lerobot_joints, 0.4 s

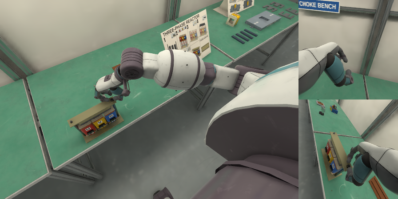R joints 42 50 -44 126 48 -67 13, 537 -117 929, 0 0 -100, 72 70 0, 5, tips 19 40 133, 33 76 136, 9 55 95. L joints 100 83 -98 103 36 -14 99, 758 480 1144, 52 -52 -67, -84 -43 -32, 18, tips 24 -31 134, 25 -86 135, 8 -54 93. Torso joints 536. Base. Camera 128 -41 1500, 45 -32 -83, -58 -82 0
{"right_j1.pos": 42.2, "right_j2.pos": 49.8, "right_j3.pos": -44.5, "right_j4.pos": 126.3, "right_j5.pos": 47.9, "right_j6.pos": -67.1, "right_j7.pos": 13.4, "right_grip.pos": 4, "right_thumb_x.pos": 19.3, "right_thumb_y.pos": 39.7, "right_thumb_z.pos": 133.3, "right_index_x.pos": 32.9, "right_index_y.pos": 75.8, "right_index_z.pos": 135.7, "right_middle_x.pos": 8.8, "right_middle_y.pos": 54.8, "right_middle_z.pos": 94.9, "left_j1.pos": 99.5, "left_j2.pos": 82.8, "left_j3.pos": -97.6, "left_j4.pos": 103.3, "left_j5.pos": 35.9, "left_j6.pos": -13.8, "left_j7.pos": 99.2, "left_grip.pos": 15, "left_thumb_x.pos": 24.0, "left_thumb_y.pos": -31.4, "left_thumb_z.pos": 133.6, "left_index_x.pos": 25.3, "left_index_y.pos": -85.5, "left_index_z.pos": 134.7, "left_middle_x.pos": 8.4, "left_middle_y.pos": -54.0, "left_middle_z.pos": 92.8, "t1.pos": 535.6, "forward.pos": 0.0, "left.pos": 0.0, "turn_left.pos": 0.0}

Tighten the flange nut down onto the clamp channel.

{"right_j1.pos": 42.2, "right_j2.pos": 49.8, "right_j3.pos": -44.5, "right_j4.pos": 126.3, "right_j5.pos": 47.9, "right_j6.pos": -67.1, "right_j7.pos": 13.4, "right_grip.pos": 0, "right_thumb_x.pos": 17.7, "right_thumb_y.pos": 53.8, "right_thumb_z.pos": 131.2, "right_index_x.pos": 34.1, "right_index_y.pos": 61.9, "right_index_z.pos": 132.7, "right_middle_x.pos": 8.8, "right_middle_y.pos": 54.8, "right_middle_z.pos": 95.0, "left_j1.pos": 99.5, "left_j2.pos": 82.8, "left_j3.pos": -97.6, "left_j4.pos": 103.3, "left_j5.pos": 35.9, "left_j6.pos": -13.8, "left_j7.pos": 99.2, "left_grip.pos": 16, "left_thumb_x.pos": 24.0, "left_thumb_y.pos": -30.7, "left_thumb_z.pos": 133.5, "left_index_x.pos": 25.0, "left_index_y.pos": -85.6, "left_index_z.pos": 134.7, "left_middle_x.pos": 8.4, "left_middle_y.pos": -54.0, "left_middle_z.pos": 92.9, "t1.pos": 535.5, "forward.pos": 0.1, "left.pos": -0.1, "turn_left.pos": 0.0}
